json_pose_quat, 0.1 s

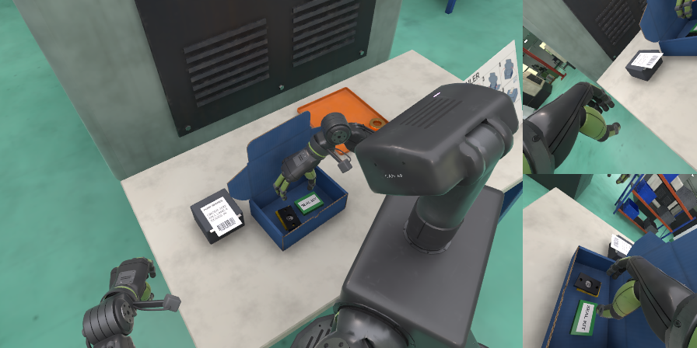R 352 -214 122, 2 0 -100, 66 75 2, 64, tips 15 7 124, 24 86 125, 6 86 125, -10 41 61, -21 39 56. L 499 219 182, 12 -13 -98, -63 75 -18, 32, tips 15 -23 124, 21 -70 125, 4 -70 125, -12 -71 122, -27 -73 109. Base. Camera 58 364 989, 37 -52 -77, -85 -52 -6
{"right": {"position": [0.352, -0.214, 0.122], "rotation": [0.007, 0.351, 0.937, 0.005], "gripper": 0.064, "thumb": [0.015, 0.007, 0.124], "index": [0.024, 0.086, 0.125], "middle": [0.006, 0.086, 0.125], "ring": [-0.010, 0.041, 0.061], "little": [-0.021, 0.039, 0.056]}, "left": {"position": [0.499, 0.219, 0.182], "rotation": [0.034, -0.340, 0.936, -0.084], "gripper": 0.032, "thumb": [0.015, -0.023, 0.124], "index": [0.021, -0.070, 0.125], "middle": [0.004, -0.070, 0.125], "ring": [-0.012, -0.071, 0.122], "little": [-0.027, -0.073, 0.109]}, "base": [0.000, 0.000, 0.000]}

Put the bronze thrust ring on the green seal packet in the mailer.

{"right": {"position": [0.335, -0.255, 0.125], "rotation": [0.007, 0.426, 0.905, 0.004], "middle": [0.006, 0.085, 0.125], "ring": [-0.010, 0.041, 0.063], "little": [-0.021, 0.040, 0.058]}, "left": {"position": [0.498, 0.219, 0.183], "rotation": [0.035, -0.340, 0.936, -0.084], "gripper": 0.033, "ring": [-0.012, -0.070, 0.121]}}
